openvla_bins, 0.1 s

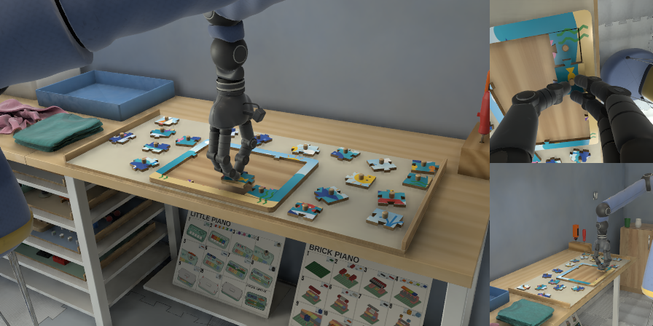R -23 11 1145, 4 90 42, -67 34 -66, 1, tips 0 -12 176, 15 14 178, -15 9 177. Camera 570, -4 -90 -43

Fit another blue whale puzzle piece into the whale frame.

128 130 129 128 128 128 0 128 128 128 128 128 128 128 128 128
